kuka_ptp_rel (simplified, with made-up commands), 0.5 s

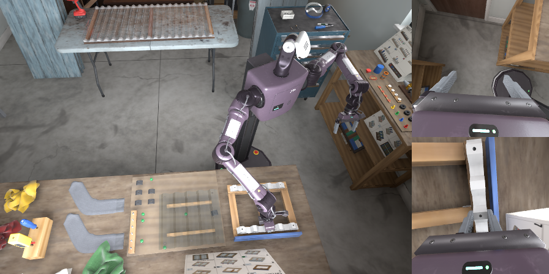R joints 73 54 -91 72 -57 -2 41, 589 -342 70, 24 14 -96, 90 -42 16, 31. L joints 89 110 -95 132 -63 -4 90, 357 384 198, 35 -13 -93, -34 -94 0, 110. Torso joints 787. Base. Camera 734 -823 1404, -50 29 -82, 48 88 2

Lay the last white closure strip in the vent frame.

R: PTP_REL {A1 -0.98, A2 0.12, A3 -0.20, A4 -0.63, A5 1.88, A6 -0.25, A7 -1.00}
R: GRIP(0.5)
